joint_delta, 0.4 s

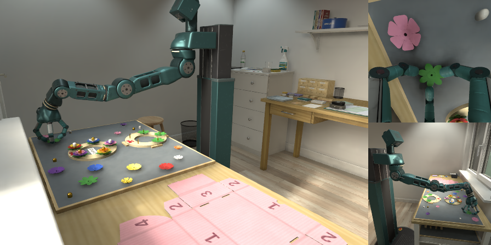R joints -9 70 31 -25 -71 -140, 730 61 18, 0 0 -100, -87 49 0, 46, tips 0 -33 138, 27 15 137, -27 15 137. Torso joints 478. Base. Camera 660 1282 416, -40 -87 -28, -91 42 0

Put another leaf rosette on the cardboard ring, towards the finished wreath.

R500503507501491496496t500500500i497499499m502499499 B500500500
